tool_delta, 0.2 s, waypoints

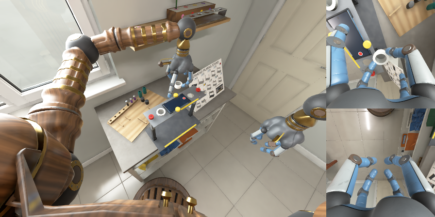R 479 561 221, 0 100 0, 19 0 98, 38, tips 0 -29 179, 28 0 179, 0 29 178, -28 0 179. L 90 469 555, -1 100 0, -88 -1 48, 45, tips 0 33 178, 116 0 177, 0 -31 178, -116 0 177. Base. Camera 809, 0 79 61, 100 0 0

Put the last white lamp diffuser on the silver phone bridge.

R501500500500500499501t500500500i501500500m500499499r501500500 L497423493500500508486t500492497i501500500m501511496r500500500 B500500500
